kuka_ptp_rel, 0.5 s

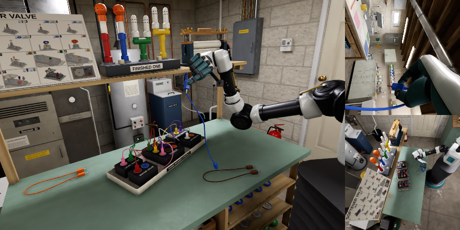R joints 56 41 112 107 -73 -65, 514 -173 441, 72 56 -42, -36 81 45, 3, tips 15 33 124, 16 57 126, 7 45 63, -10 43 55, -22 42 51. Torso joints 326. Base. Camera 587 437 547, -2 -95 -32, -100 4 -6

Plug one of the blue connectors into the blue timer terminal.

PTP_REL {A1 -1.47, A2 2.37, A3 -0.17, A4 -0.31, A5 -0.13, A6 -0.84}
GRIP(0.0)
